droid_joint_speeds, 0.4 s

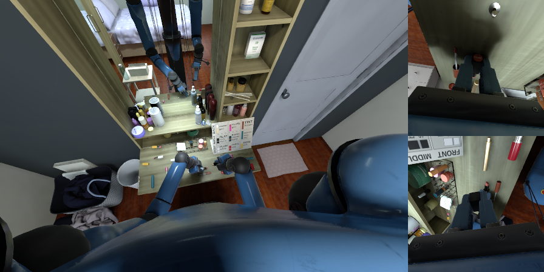R joints -5 -27 131 11 -77 -102, 362 -146 154, 44 23 -87, -84 -24 -49, 17. L joints -28 1 84 23 -75 -66, 393 -46 18, -1 -42 -91, 100 -1 -1, 17. Torso joints 731. Base. Camera 98 -13 893, 52 -10 -85, -19 -98 0

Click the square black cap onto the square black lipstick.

[-0.35, -0.10, -0.03, -0.34, 0.37, 0.17, 1.00, 0.12, -0.01, 0.20, 0.15, -0.29, -0.05, 1.00, 0.000, 0.000, 0.000, 0.000]
